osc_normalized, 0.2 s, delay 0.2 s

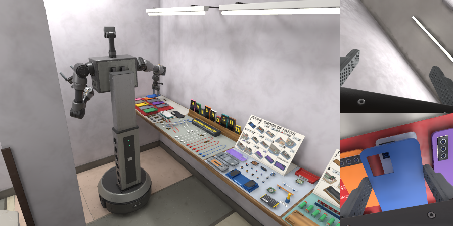R 422 -654 940, 0 0 -100, -100 1 0, 80. L 318 329 1371, 6 55 83, -52 -69 50, 110. Base. Camera -1727 682 1790, 74 -54 -40, -58 -81 2

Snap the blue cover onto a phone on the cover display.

[-0.024, -0.010, -0.130, 0.000, 0.000, -0.007, -0.28, 0.000, 0.000, 0.000, 0.000, 0.000, 0.000, -1.00, 0.000, 0.000, 0.000]
